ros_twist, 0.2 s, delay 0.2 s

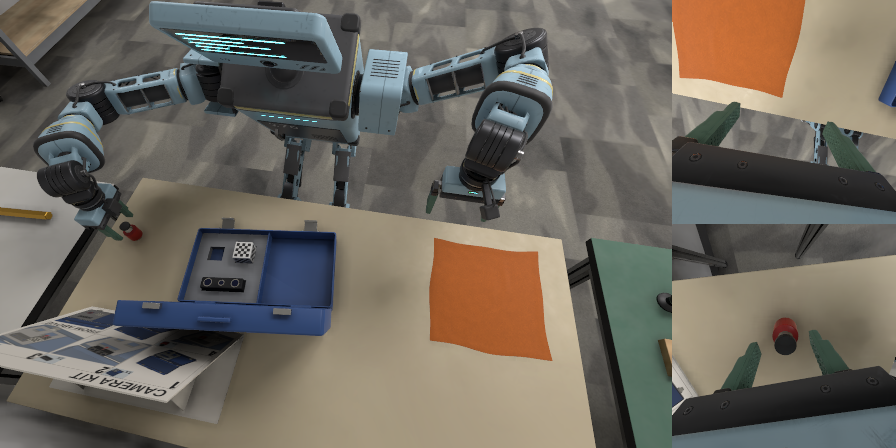R 530 -410 65, 1 0 -100, -99 -13 -1, 64. L 420 457 207, 0 0 -100, 0 -100 0, 110. Base. Camera 838 285 823, -48 -12 -87, -19 98 -3

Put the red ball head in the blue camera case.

right_twist: {linear: {x: 0.001, y: -0.004, z: -0.059}, angular: {x: 0.00, y: 0.00, z: 0.00}}
right_gripper: {position: 0.056}
left_twist: {linear: {x: 0.000, y: 0.000, z: 0.000}, angular: {x: 0.00, y: 0.00, z: 0.00}}
left_gripper: {position: 0.110}
cmd_vel: {linear: {x: 0.000, y: 0.000}, angular: {z: 0.00}}
